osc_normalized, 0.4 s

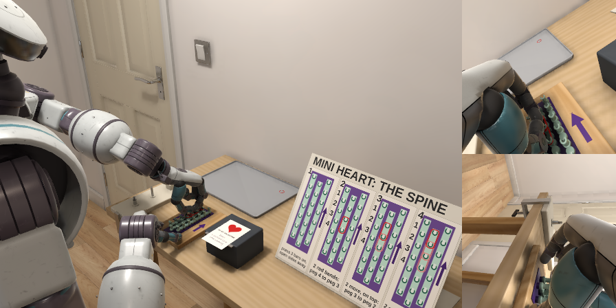R 463 191 29, 76 20 -62, -21 98 7, 43, tips 13 15 151, 21 103 153, 8 55 93. L 572 224 43, 4 -5 -100, -99 -14 -4, 0, tips 24 -49 133, 28 -63 135, 9 -56 78. Camera 20 -893 832, 48 76 -44, 83 -55 -5

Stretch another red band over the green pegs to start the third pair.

[0.000, 0.000, 0.000, 0.000, 0.000, 0.000, 0.31, 0.000, 0.000, 0.000, 0.000, 0.000, 0.000, 0.000, 0.000, 0.000, 0.048, -0.075, 0.019, 0.000, 0.000, 0.000, 1.00, -0.006, 0.028, 0.020, -0.006, -0.022, 0.020, 0.000, -0.006, -0.007]
